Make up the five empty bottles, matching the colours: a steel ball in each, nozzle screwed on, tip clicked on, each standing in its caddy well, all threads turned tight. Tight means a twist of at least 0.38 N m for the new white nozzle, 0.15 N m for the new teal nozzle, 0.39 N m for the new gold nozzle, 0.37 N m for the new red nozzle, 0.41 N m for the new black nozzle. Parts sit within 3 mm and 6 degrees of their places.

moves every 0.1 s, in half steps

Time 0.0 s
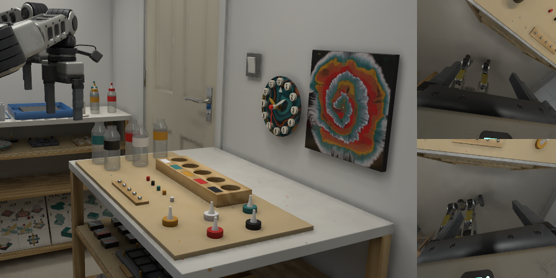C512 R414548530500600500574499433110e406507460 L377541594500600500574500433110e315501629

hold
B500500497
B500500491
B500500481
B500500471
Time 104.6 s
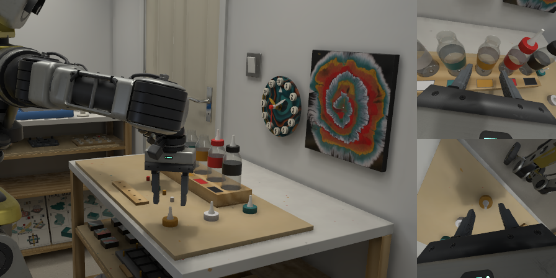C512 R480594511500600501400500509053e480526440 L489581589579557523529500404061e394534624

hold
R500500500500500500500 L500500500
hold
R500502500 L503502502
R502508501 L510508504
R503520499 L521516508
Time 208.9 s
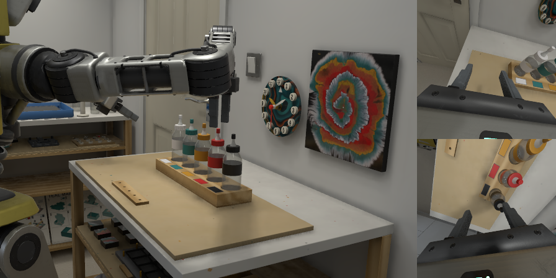C512 R506553550500600501538499592070e500515481 L437568652571557540549500413061e328519629

R426476457
R444484468
R465492481
R483496490
hold
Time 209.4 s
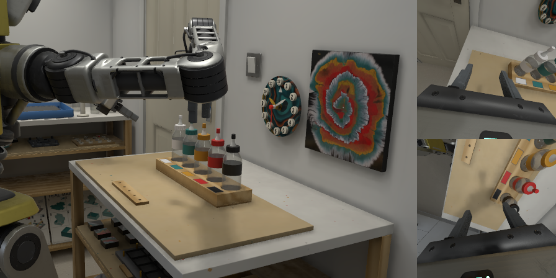C512 R496549544500600500538499592070e498516475 L437568652571557540550500413061e328519629

hold
hold
hold
hold
hold
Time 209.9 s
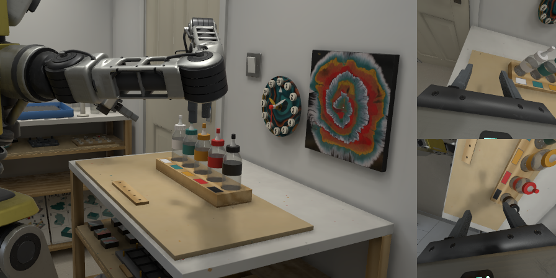C512 R496549544500600500538500592070e498516475 L437568652571557540550500413061e328519629

hold
hold
hold
hold
hold
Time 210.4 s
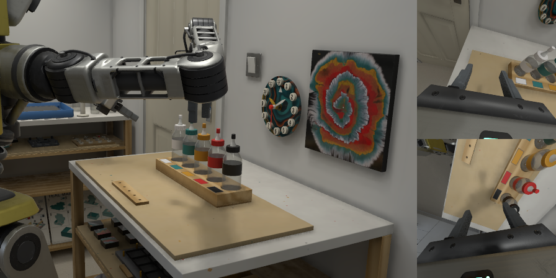C512 R496549544500600500538500592070e498516475 L437568652571557540550500413061e328519629

done
